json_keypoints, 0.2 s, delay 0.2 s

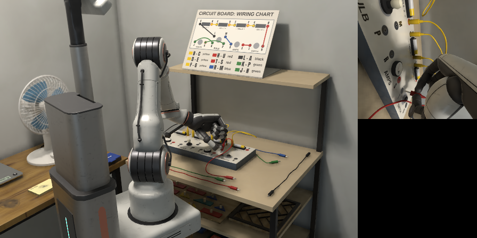R 541 153 823, 24 -73 -64, 95 31 0, 0, tips 25 52 154, 27 78 157, 9 64 89, -14 61 80, -31 59 73. Camera -537 -967 1519, 56 75 -34, 79 -61 -5
{"arm": {"points": [512.6, 240.7, 900.0, 531.8, 149.9, 823.2, 550.8, 156.2, 823.1], "thumb": [24.6, 52.3, 154.4], "index": [26.8, 77.6, 156.8], "middle": [9.4, 64.4, 88.8], "ring": [-14.2, 61.0, 79.7], "little": [-30.9, 59.0, 72.6]}}

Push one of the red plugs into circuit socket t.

{"arm": {"points": [512.8, 239.5, 890.1, 531.9, 148.6, 813.4, 550.9, 154.9, 813.3], "thumb": [25.8, 60.7, 150.3], "index": [28.1, 69.2, 152.3], "middle": [9.4, 64.4, 88.7], "ring": [-14.6, 61.0, 79.9], "little": [-30.1, 58.5, 73.0]}}
